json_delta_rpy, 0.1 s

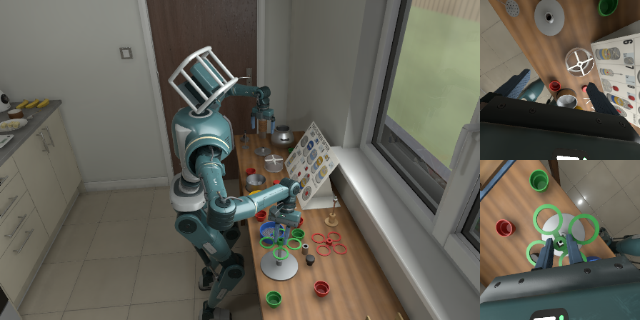R 299 -442 141, -18 -30 -94, -88 48 1, 25. L 349 303 233, 0 1 -100, 77 -64 -1, 110. Base. Camera 80 -1322 1057, 7 85 -53, 99 -10 -3

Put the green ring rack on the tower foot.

{"right": {"position": {"x": -0.4, "y": -0.9, "z": -2.4}, "grip": 0.17}}
